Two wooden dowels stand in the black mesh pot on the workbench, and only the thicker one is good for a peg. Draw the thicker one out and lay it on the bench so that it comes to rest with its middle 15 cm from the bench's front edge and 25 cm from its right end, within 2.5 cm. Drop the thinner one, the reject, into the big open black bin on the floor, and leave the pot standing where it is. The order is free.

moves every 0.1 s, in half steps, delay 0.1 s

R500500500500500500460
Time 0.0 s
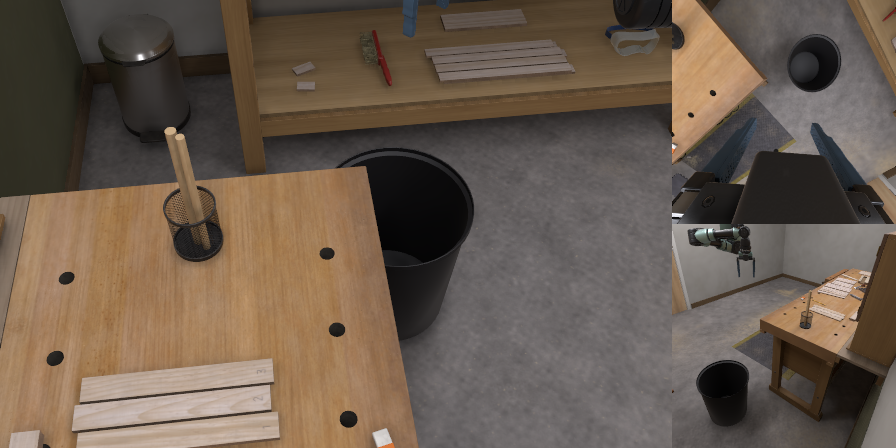C553 R536669478500600500561500579080e595619523

R490500493
R476500482500498503500
R457500470504496505500
R439500458505496506500
R423500446506496509500
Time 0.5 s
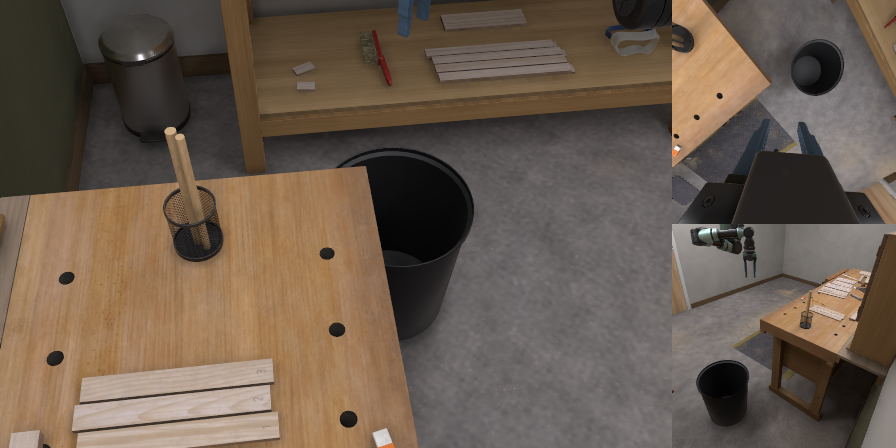C553 R529669473498600501560500580040e589617521

R416500438506494509500
R413500436506492509500
R411500435504492511500
R410498436506494512500
R410498436507494510500
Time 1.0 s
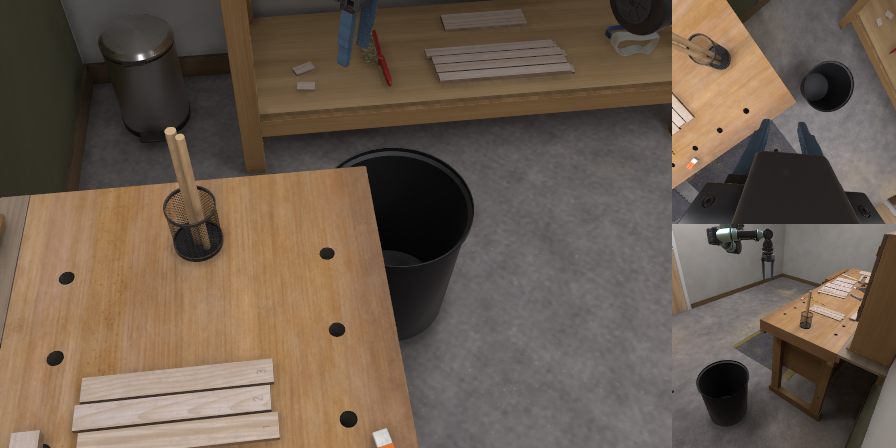C553 R505669456489599506555501584040e565614509

R411500435506494509500
R410500436504494511500
R410498436506492512500
R412498438506492512500
R412500438506494512500
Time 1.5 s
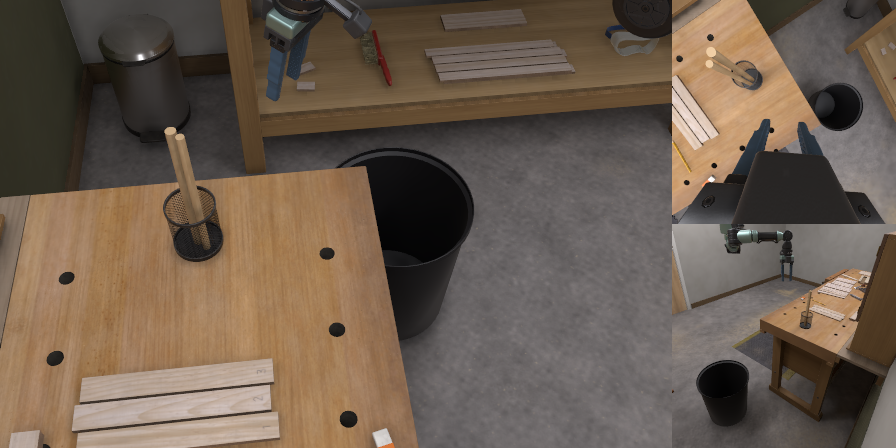C553 R481669438480597511549500587040e546613488

R410500436506494512500
R416500441506494509500
R426500449504494508500
R442500461504494508500
R459500474
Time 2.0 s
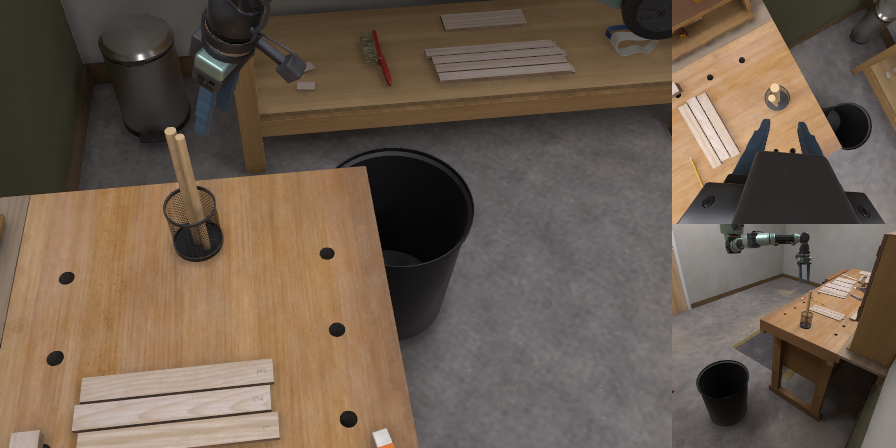C553 R459669422472595514545500589040e535617462

R478500486502498504500
R491500496
hold
hold
R499502502
R495514504
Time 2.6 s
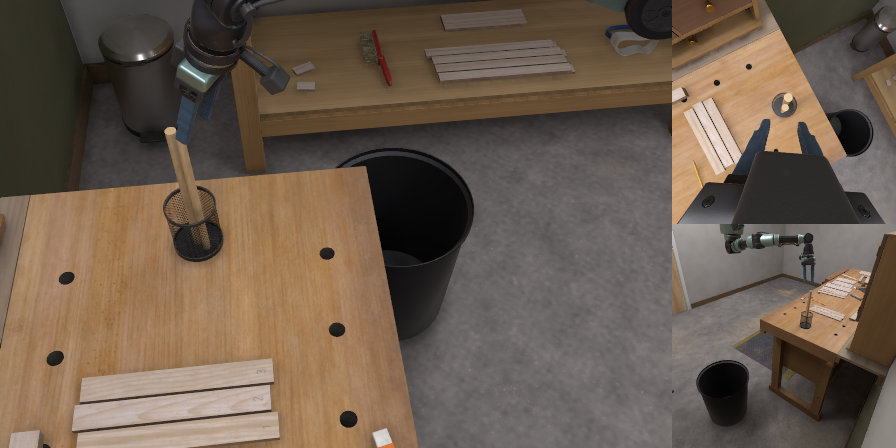C553 R455669419469594515544500590040e534618454

R492530507
R487546507498500499500
R483556509
R484552508
R485544506
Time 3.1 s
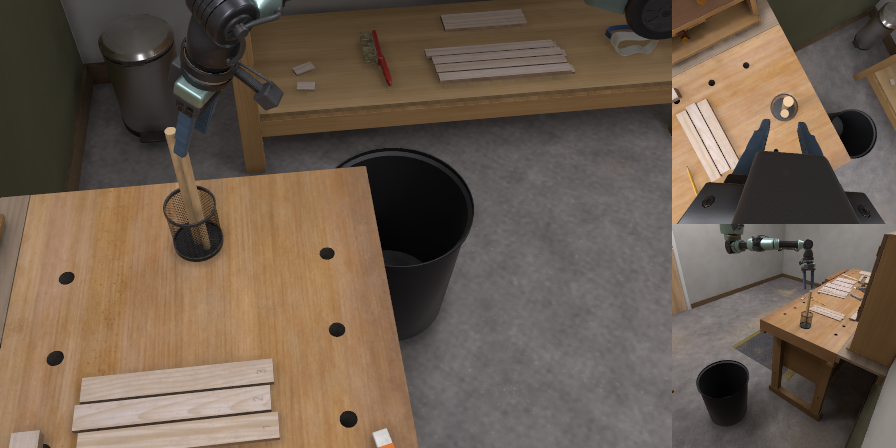C553 R452678421470594515544500590040e533623454

R489534504499500502500
R493524502
R496512502
hold
hold
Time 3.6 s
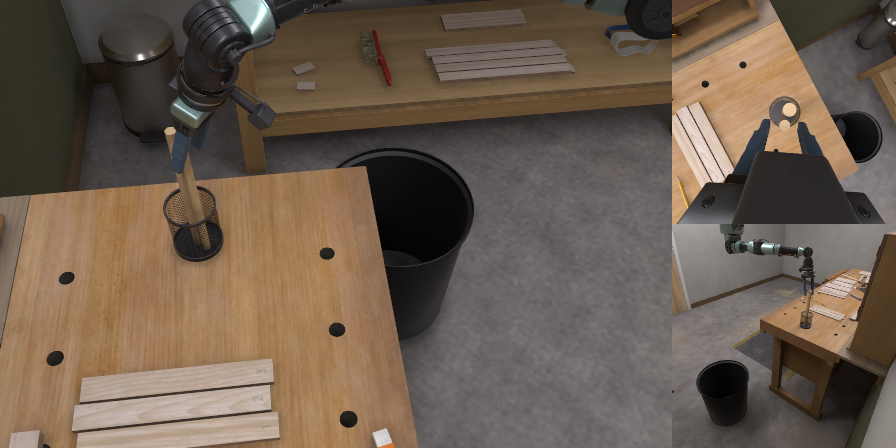C553 R449687422469594514544501590040e532628453

R500500500500500500460
hold
hold
hold
hold
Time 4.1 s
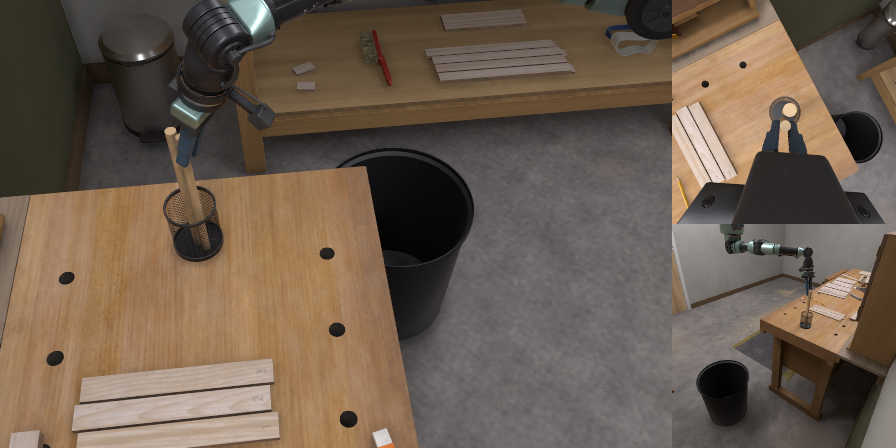C553 R449687422469594514544501590011e532628453

hold
R500496500
R500480500
R500460500
R500434500
R500414500
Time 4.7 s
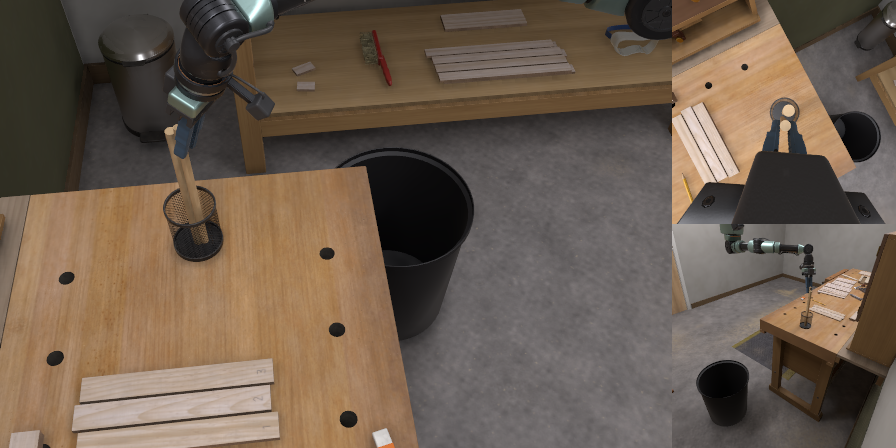C553 R449681422469594514544501590011e532626453

R502410501
R502414501
R500434500
R500458500
R500480500
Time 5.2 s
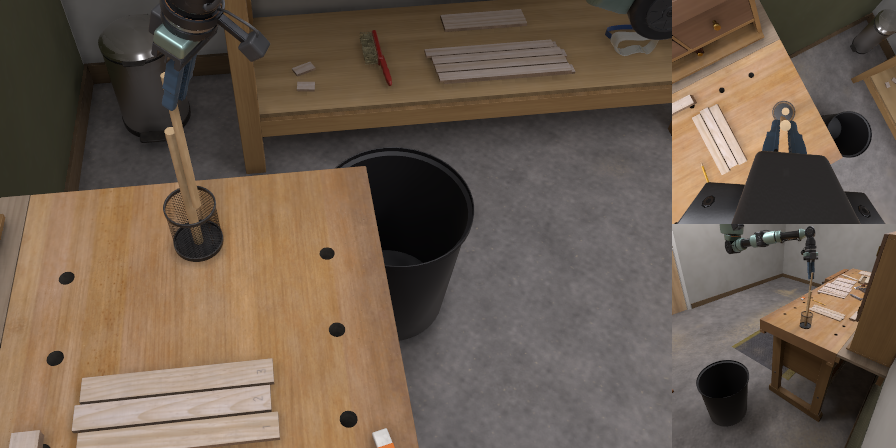C553 R449659422469594514544501590011e535616446

hold
hold
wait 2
R512500511
R527502523
R544506541500502500500
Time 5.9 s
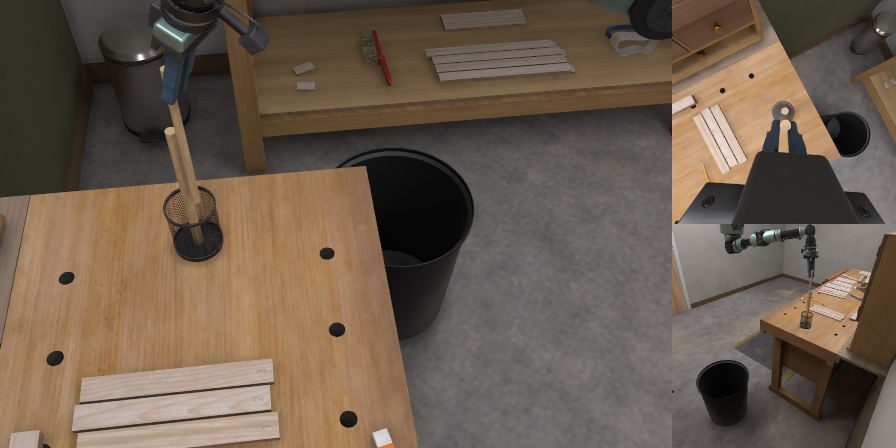C553 R450658423469594515544500590011e535615447

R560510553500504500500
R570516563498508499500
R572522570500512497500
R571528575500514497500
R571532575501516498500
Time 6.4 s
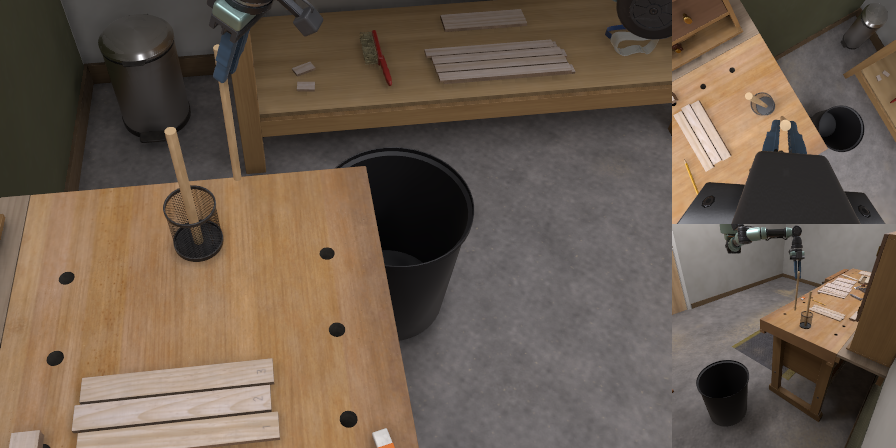C553 R466661438469594516549501587011e542610477

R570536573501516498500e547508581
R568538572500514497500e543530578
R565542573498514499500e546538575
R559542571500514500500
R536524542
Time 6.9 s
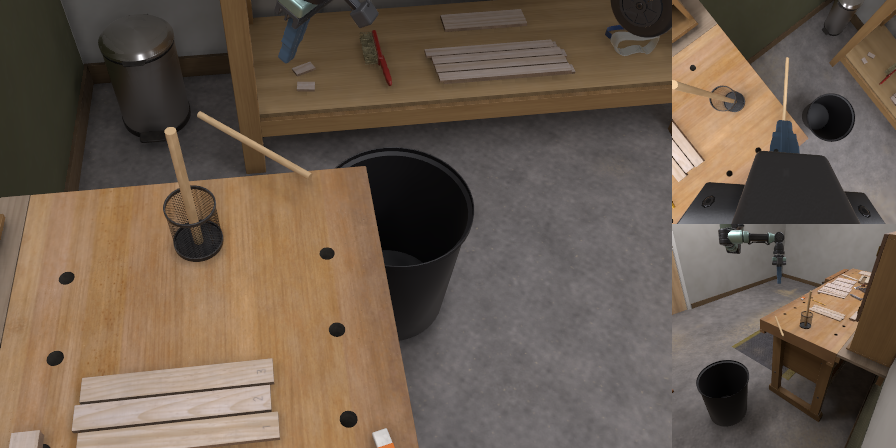C553 R485671459472594520561501580000e555615500

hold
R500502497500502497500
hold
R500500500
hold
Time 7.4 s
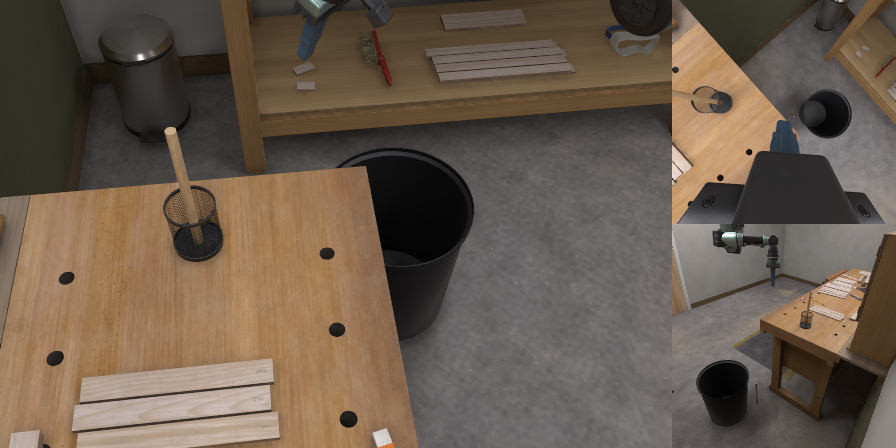C553 R490675464474594521564500577000e559616505

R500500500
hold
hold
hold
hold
